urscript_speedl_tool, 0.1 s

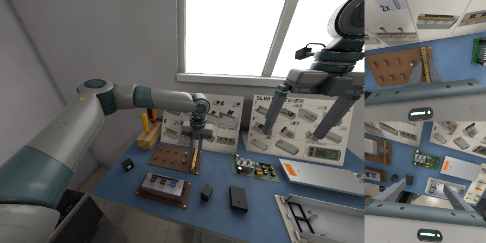R 319 211 285, 0 100 0, 99 0 -15, 128. L 64 445 425, 0 100 0, 97 0 -24, 23. Base. Camera 483, 0 53 85, 100 0 0

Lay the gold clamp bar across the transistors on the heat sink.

speedl(in_tool([0.000, 0.000, 0.000, 0.00, 0.00, 0.00]), a=5) # right
rq_move(0) # right
speedl(in_tool([-0.003, 0.001, 0.006, 0.00, 0.00, 0.00]), a=5) # left
rq_move(209) # left
set_base([0.000, 0.000, 0.00])
